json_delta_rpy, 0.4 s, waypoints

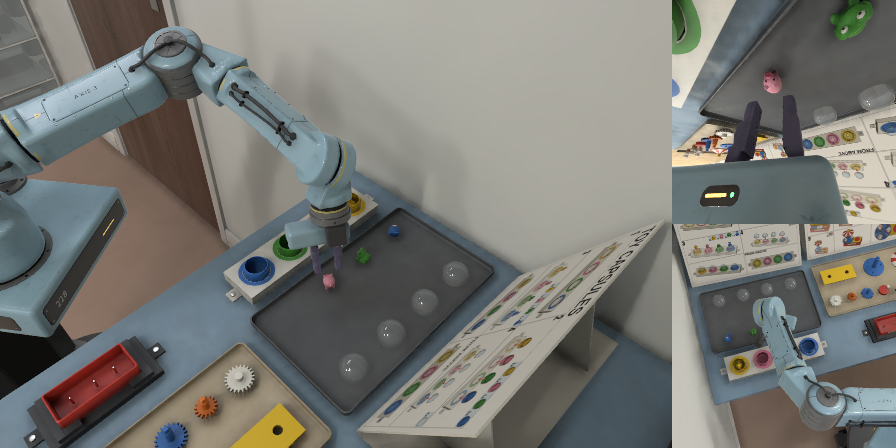R 662 66 58, 11 -26 -96, 92 39 0, 26. Base. Camera 755 -503 742, -11 69 -71, 99 15 -1

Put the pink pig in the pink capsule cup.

{"arm": {"position": {"x": -3.7, "y": 0.5, "z": -20.5}, "rotation": {"roll": 0.0, "pitch": 0.0, "yaw": -0.5}}}
